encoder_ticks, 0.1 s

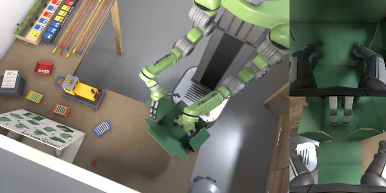R joints 14 -25 81 50 88 -124 52, 507 -125 856, 19 67 -72, 97 -24 3, 126, tips 19 -101 127, 18 102 129, -18 102 129, -18 -102 129. L joints -21 10 68 28 49 -133 -35, 552 19 837, 1 0 -100, 25 97 0, 78, tips 18 47 146, 18 -47 146, -18 -47 146, -18 47 146. Torso joints 624. Base. Camera 1020 27 2281, -33 -19 -92, -55 84 2
2208,1759,2966,2614,3048,641,2641,126,19,-101,127,18,102,129,-18,102,129,-18,-102,129,1814,2156,2819,2368,2606,536,1653,78,18,47,146,18,-47,146,-18,-47,146,-18,47,146,624,0,0,2048

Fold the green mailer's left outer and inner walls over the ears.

2205,1722,2951,2653,3021,697,2627,126,19,-101,128,18,103,128,-18,102,128,-18,-103,128,1814,2156,2808,2369,2599,545,1647,77,18,47,146,18,-47,147,-18,-46,146,-18,48,147,623,0,0,2048
